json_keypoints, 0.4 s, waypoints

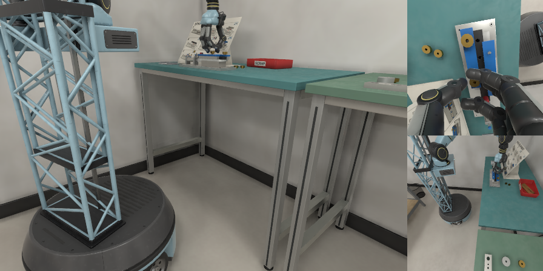R 620 -181 949, 0 -1 -100, -86 51 -1, 32, tips 0 -29 176, 30 -9 161, 0 27 178, -30 -18 150. Base. Camera -510 -825 951, 80 49 -35, 53 -85 1
{"arm": {"points": [619.4, -179.8, 1069.1, 642.4, -194.0, 949.2, 597.2, -167.5, 948.9], "thumb": [0.0, -29.0, 175.9], "index": [30.3, -9.1, 161.4], "middle": [0.0, 26.6, 177.9], "ring": [-30.3, -17.5, 149.8]}, "base": [0.0, 0.0, 0.000]}

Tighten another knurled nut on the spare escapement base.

{"arm": {"points": [618.7, -180.4, 1071.9, 645.4, -176.9, 952.1, 593.4, -185.1, 951.8], "thumb": [0.0, -28.9, 176.0], "index": [30.3, -9.3, 161.2], "middle": [0.0, 26.9, 177.8], "ring": [-30.3, -17.7, 149.6]}}
